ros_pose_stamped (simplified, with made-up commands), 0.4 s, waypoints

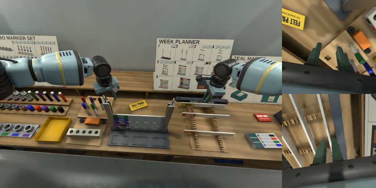R 543 -327 127, 0 0 -100, 100 0 0, 14. L 500 198 140, 0 0 -100, -54 84 0, 37. Base. Head 4 48. Camera 111 5 627, 67 5 -74, 7 -100 0
right_pose: {position: {x: 0.5431, y: -0.3274, z: 0.1266}, orientation: {x: -0.707, y: -0.707, z: 0.000, w: 0.003}}
right_gripper: {position: 0.0137}
left_pose: {position: {x: 0.5005, y: 0.1979, z: 0.1404}, orientation: {x: 0.281, y: -0.960, z: 0.001, w: 0.002}}
left_gripper: {position: 0.0367}
base: {forward: 0.0000, left: 0.0000, turn_left: 0.000}
head: {pan: 0.068, tilt: 0.837}

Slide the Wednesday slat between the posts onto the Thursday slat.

right_pose: {position: {x: 0.5427, y: -0.3285, z: 0.0842}, orientation: {x: -0.707, y: -0.707, z: -0.001, w: 0.001}}
left_pose: {position: {x: 0.5006, y: 0.1981, z: 0.1414}, orientation: {x: 0.281, y: -0.960, z: 0.002, w: 0.002}}
base: {forward: -0.0001, left: 0.0000, turn_left: 0.000}
